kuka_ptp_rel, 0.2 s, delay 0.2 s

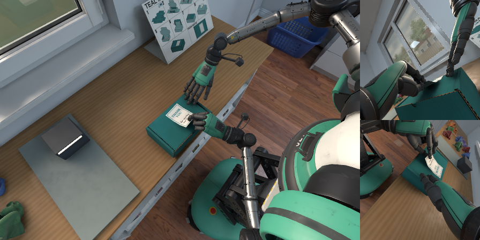R joints 104 44 -125 91 -55 47 115, 476 -165 859, 0 -18 -98, -2 98 -18, 31, tips 55 104 74, 27 143 97, 5 157 97, -18 145 97, -40 122 85. L joints -4 5 -54 102 81 71 -89, 417 8 888, 82 24 -52, -49 -18 -86, 0, tips 14 -40 124, 24 -49 125, 6 -52 125, -10 -43 56, -22 -42 51. Torso joints 283. Base. Camera 248 318 1545, 27 -37 -89, -77 -64 3

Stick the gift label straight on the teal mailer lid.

R: PTP_REL {A1 0.07, A2 0.05, A3 -0.05, A4 0.16, A5 -0.08, A6 -0.07, A7 0.10}
R: GRIP(29.8)
R: SET_middle({middle_x -0.1, middle_y 0.9, middle_z -1.2})
R: SET_ring({ring_x 0.2, ring_y 0.6, ring_z -1.1})
L: PTP_REL {A1 -0.03, A2 0.03, A3 -0.02, A4 0.08, A5 -0.03, A6 0.02, A7 -0.02}
L: GRIP(0.6)
L: SET_thumb({thumb_x 0.1, thumb_y -2.5, thumb_z -1.0})
L: SET_index({index_x -0.4, index_y 1.1, index_z -1.0})
L: SET_middle({middle_x -0.4, middle_y 1.9, middle_z -0.9})
